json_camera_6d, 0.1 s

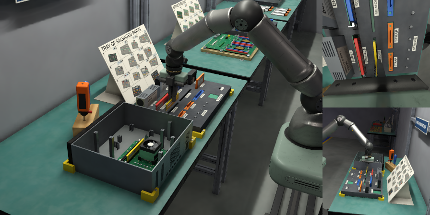R 48 -40 1528, -3 87 48, 90 24 -37, 5. Base. Camera 800, 3 -87 -49
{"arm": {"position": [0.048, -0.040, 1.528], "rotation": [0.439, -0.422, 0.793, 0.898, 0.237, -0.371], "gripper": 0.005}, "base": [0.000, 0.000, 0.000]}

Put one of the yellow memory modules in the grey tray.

{"arm": {"position": [0.047, -0.031, 1.534], "rotation": [0.440, -0.423, 0.792, 0.897, 0.240, -0.371], "gripper": 0.000}, "base": [0.000, 0.000, 0.000]}
